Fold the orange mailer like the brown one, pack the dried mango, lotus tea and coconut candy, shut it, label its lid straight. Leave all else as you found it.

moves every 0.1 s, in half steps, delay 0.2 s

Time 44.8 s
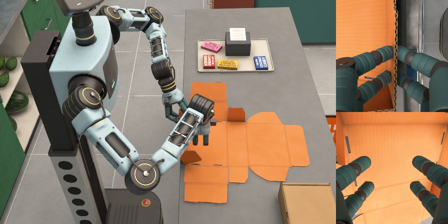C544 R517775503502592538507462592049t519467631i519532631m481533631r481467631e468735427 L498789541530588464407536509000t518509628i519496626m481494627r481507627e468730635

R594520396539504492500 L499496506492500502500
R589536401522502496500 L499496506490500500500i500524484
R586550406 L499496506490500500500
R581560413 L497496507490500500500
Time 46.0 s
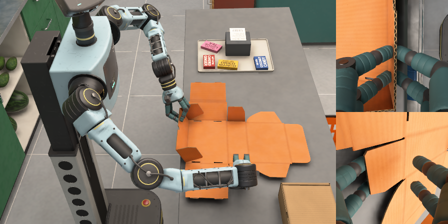C544 R550792478506574567507433574050t519467631i519533631m481533631r481467631e471739433 L498789542530585457407536506000t518508627i519496627m481495627r481507627e465728638

R504458583 L497506493512500500500
R505480589 L498506492512500500500m500527481r500469477
R505506591t500502500 L499502494510500500500
R505530587
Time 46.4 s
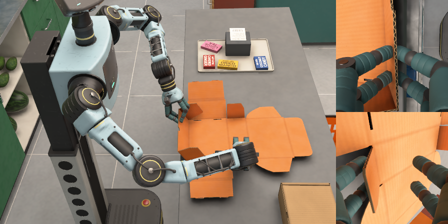C544 R550784490506575566506433574051t519465631i519533631m481533631r481467631e472737434 L498789541530587461407536507000t518508627i519495627m481495627r481507628e466729637

R504552575t499503500
R501564559 L498500500
R499552537
R496524513t500502500
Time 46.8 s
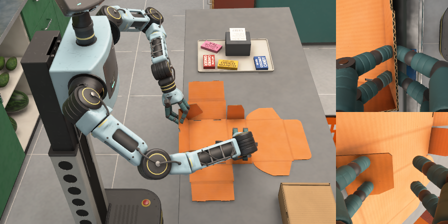C544 R552789504506574567506433574050t518467631i519533631m481533631r481467631e476739442 L498790541530588464407535508000t518508627i519495627m481495627r481507628e468731635

R496478480t500500499 Lt501483491i500525482r500468476
R493444452t501498500
R493426420t501497500r500497500
R487432399
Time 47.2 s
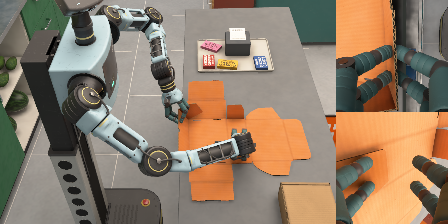C544 R552792505506575566506433574047t518469631i519533631m481533631r481469631e477740445 L498790541530588464407535508000t518508628i519495627m481495627r481507628e468731635

R474450387r500499500e467478425
R461470383
R442482387r500501500
R426492392
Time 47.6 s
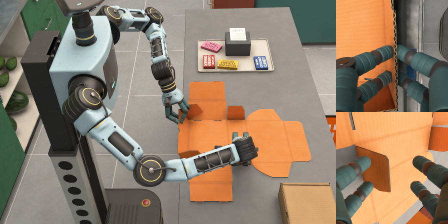C544 R549781489506574566507433574049t519467631i519533631m481533631r481466631e473737434 L498790541530588464407535508000t519508628i519495627m481495627r481507628e468731635

R415494398 L498498500496502499500
R412496401 L498498502494502499500
R410500401 L499496504492500500500
R408508404 L497496507492500502500
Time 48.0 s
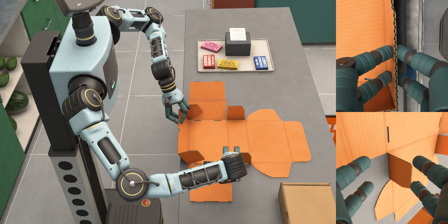C544 R540780473507574566506433574049t519467631i519533631m481533631r481467631e461735420 L498790541530588464407535508000t519508628i519495627m481495627r481507628e468730635

R409518408 L497494507490500502500
R412532415 L497496507490500502500
R434562441e453480477 L499496504
R458584471
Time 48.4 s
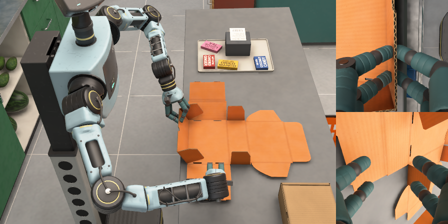C544 R523782456507574567506433574049t519467631i519533631m481533631r481467631e446730410 L498789541530586459407535507000t519508628i519495627m481495627r481507628e466729637

R480574494
hold
R496514503
hold
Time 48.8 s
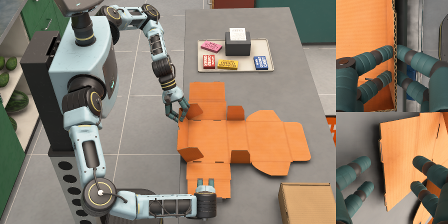C544 R517793450506574567506433574049t519467631i519533631m481533631r481467631e440729407 L498789542530586458407535506000t519508628i519495627m481495627r481507628e465728638

hold
hold
hold
hold
R498496502
